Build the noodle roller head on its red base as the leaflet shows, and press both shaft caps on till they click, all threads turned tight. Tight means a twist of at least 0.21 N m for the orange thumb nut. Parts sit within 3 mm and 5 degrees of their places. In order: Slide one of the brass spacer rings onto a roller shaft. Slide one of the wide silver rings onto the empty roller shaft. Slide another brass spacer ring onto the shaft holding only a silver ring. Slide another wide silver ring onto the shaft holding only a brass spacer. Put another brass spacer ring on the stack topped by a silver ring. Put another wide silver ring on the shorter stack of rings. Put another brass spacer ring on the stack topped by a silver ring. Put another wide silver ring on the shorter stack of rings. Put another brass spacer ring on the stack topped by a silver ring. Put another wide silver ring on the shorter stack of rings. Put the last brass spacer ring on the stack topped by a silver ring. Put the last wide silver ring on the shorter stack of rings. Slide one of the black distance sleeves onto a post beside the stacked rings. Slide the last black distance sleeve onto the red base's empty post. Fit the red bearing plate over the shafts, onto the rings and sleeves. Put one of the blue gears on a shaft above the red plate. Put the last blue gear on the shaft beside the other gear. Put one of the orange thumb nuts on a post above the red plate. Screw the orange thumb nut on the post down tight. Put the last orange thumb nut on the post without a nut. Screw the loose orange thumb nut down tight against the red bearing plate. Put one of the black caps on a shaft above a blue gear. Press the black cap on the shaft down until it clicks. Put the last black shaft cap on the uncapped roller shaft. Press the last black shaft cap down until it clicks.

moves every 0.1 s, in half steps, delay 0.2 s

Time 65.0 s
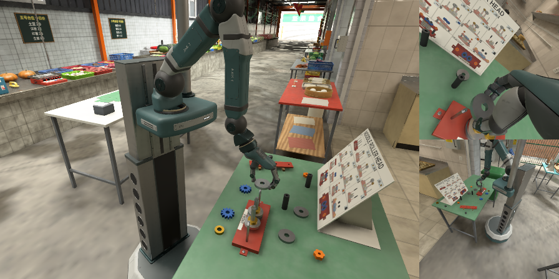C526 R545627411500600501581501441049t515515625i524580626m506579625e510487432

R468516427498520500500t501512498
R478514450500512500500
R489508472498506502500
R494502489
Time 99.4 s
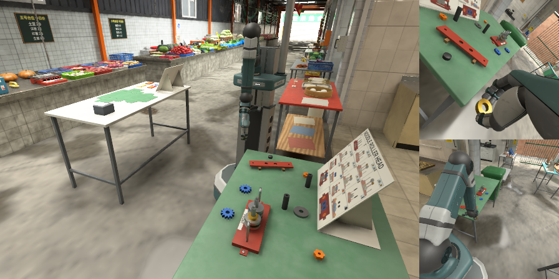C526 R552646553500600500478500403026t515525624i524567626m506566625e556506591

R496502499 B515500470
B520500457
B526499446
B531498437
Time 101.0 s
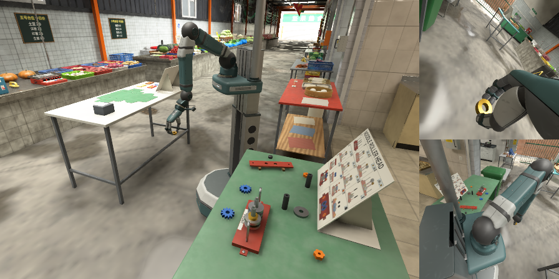C526 R440647572500600500421501439026t514525624i523566625m507566625e468506599

Rt501513497i499493498 B509499485
R504498499
hold
hold
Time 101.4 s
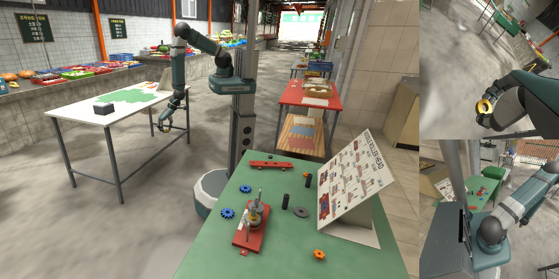C526 R431647577500600500418500443026t514525624i524566625m507566625e461506602

hold
hold
B501500501
B504500506
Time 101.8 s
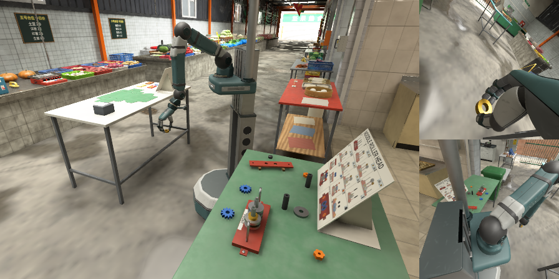C526 R432646577500600500418500443026t514525624i524566625m507566625e461506602

B509500514
B516500524
R500500498t502512497m499494498 B522501533
B527501542
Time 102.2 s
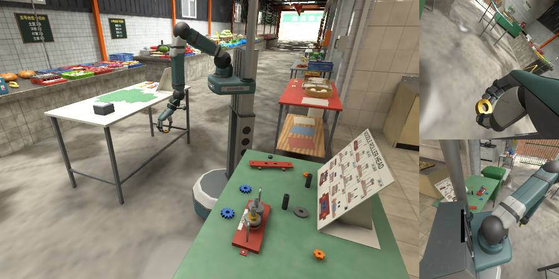C526 R431646573500600500420500441026t514525624i524566625m507566625e459506599

B532502548
B537502555
Rt501514497 B541502561
B545503566
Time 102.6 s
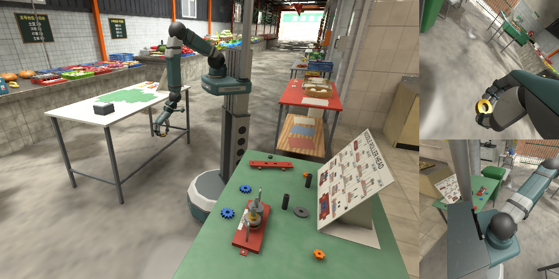C526 R429646556500600500429500430026t515525624i524566625m506566625e454506585

R500500498 B548504573
B551504576
B554504578
B557505581
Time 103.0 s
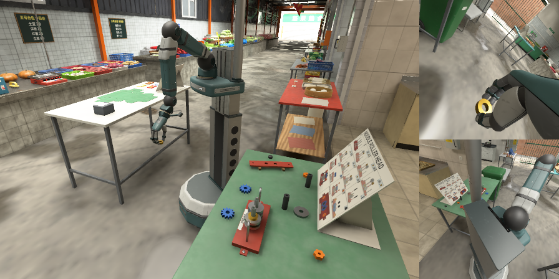C526 R431646533500600500442500418026t515525624i524566625m506566625e450506570

Rt501512497 B558505584
R502500498 B558505583
B557505582
B557505583
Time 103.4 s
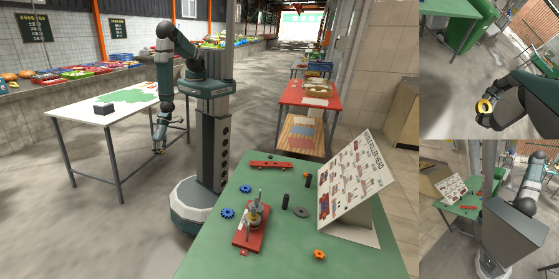C526 R440647500501600500467500406026t515525624i524566625m506566625e449506537

B557505581
B555505578
B552504574
B549504570
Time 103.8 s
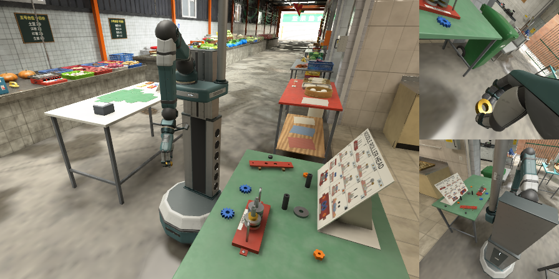C526 R456647473500600500491501400026t515525624i524566625m506566625e456506512

B546504566
B543503561
B538503552
R498498502 B533502547
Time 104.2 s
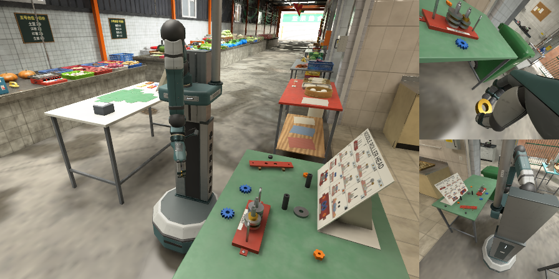C526 R474647455500600501511500401026t515525624i524566625m506566625e465506492

B528502540
B523502532
B518501524
B512501515
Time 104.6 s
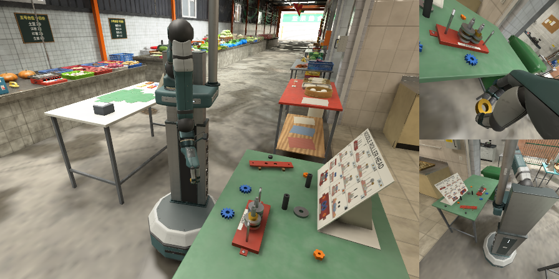C526 R486646445500600501524500403026t515525624i524566625m506566625e473506481

R498500502 B506501508
Rt500513497
hold
R500498500
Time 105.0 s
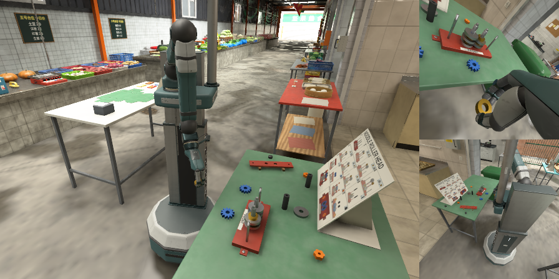C526 R488647442500600500526500403026t515525624i524566625m506566625e475506478

hold
hold
R500500500
hold
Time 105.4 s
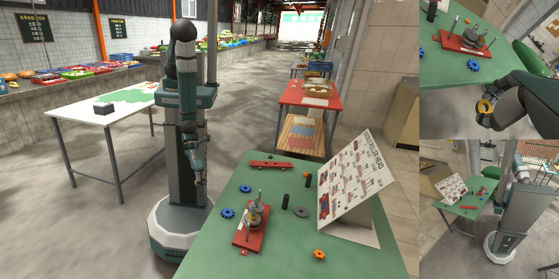C526 R489646443500600500526500404026t515525624i524566625m506566625e475506478

hold
R500496500 B500500500
R500482500
R505470497
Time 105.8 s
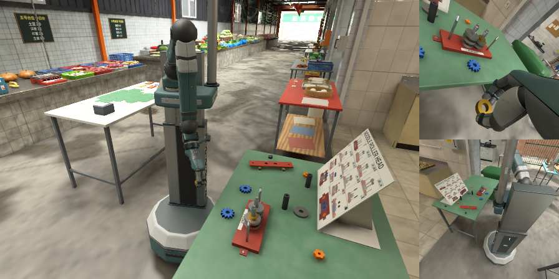C526 R489646443500600500527500404026t515525624i524566625m506566625e475506478

R523470486500496500500
R541474473500492500500
R562476458500488500500
R576476448500486500500
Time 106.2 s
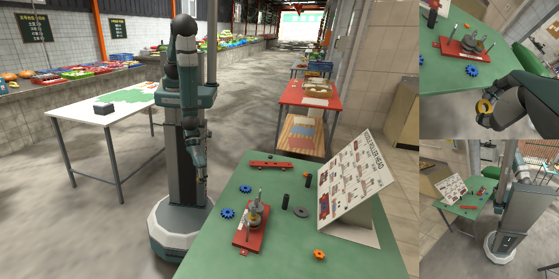C526 R493641440500600500529500404026t515525624i524566625m506566625e476501482

R585476444500486500500
R585476444500488500500
R585476444500488500500
R585476444500490498500
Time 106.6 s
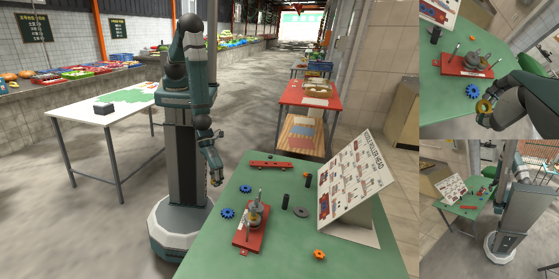C526 R510636428500600501539501408026t515525624i524566625m506566625e483502484

R587476444498490498500
R585476446498490500500
R582476447500490500500
R578478451500492498500
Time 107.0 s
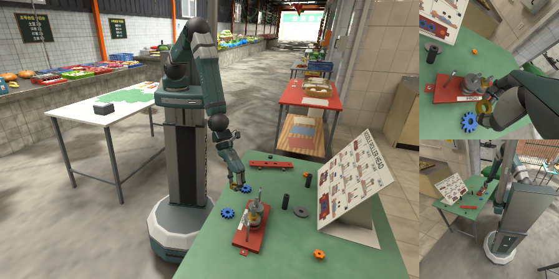C526 R528631416499600501546501411026t515525624i524566625m506566625e489506484

R564482458498494498500
R546492469
R525508484
R511518494
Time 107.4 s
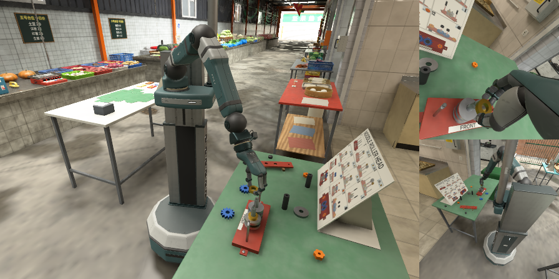C526 R541628406500600501549501413026t515525624i524566625m506566625e493512483

R502514498
R500504500
hold
hold
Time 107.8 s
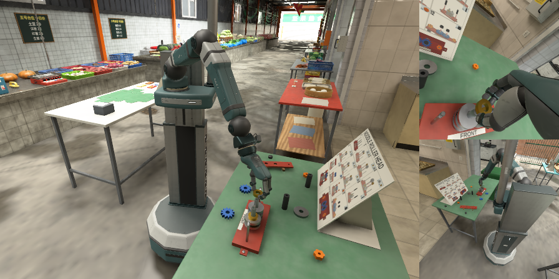C526 R543630405500600501549500413026t515525624i524566625m506566625e494515482

R500512500
R500522500
R500528500
R500530500
